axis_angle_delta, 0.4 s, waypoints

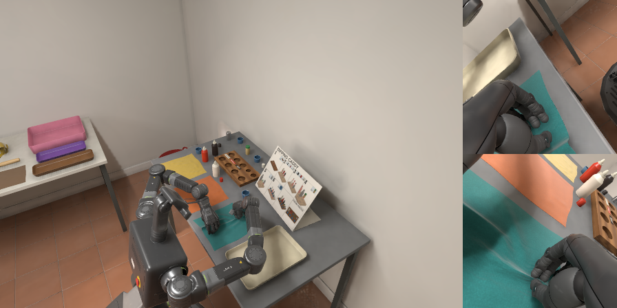R 544 143 13, 0 2 -100, 0 100 2, 1, tips 16 43 121, 21 57 124, 4 60 124, -12 58 122, -27 60 109. L 359 141 15, 0 -3 -100, 0 100 -3, 11, tips 15 -34 124, 21 -61 126, 4 -61 125, -12 -60 122, -28 -63 109. Base. Camera -29 -863 1281, 39 72 -58, 87 -49 -2

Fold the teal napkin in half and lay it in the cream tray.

right position: 0.0 -0.1 -0.2; rotation: -0.54 0.75 -0.38 0.2; gripper: 0.0; thumb: 0.1 0.5 -0.1; index: -0.1 -0.5 -0.1; middle: 0.0 -0.2 0.0; ring: 0.0 -0.2 0.0; little: 0.0 -0.2 0.0
left position: 0.0 0.0 -0.2; rotation: 0.95 -0.24 0.20 0.2; gripper: 1.2; thumb: 0.0 0.1 0.0; index: 0.0 0.0 0.0; middle: 0.0 0.0 0.0; ring: 0.0 0.0 0.0; little: 0.1 0.0 0.0
base: 0.0 0.0 0.0
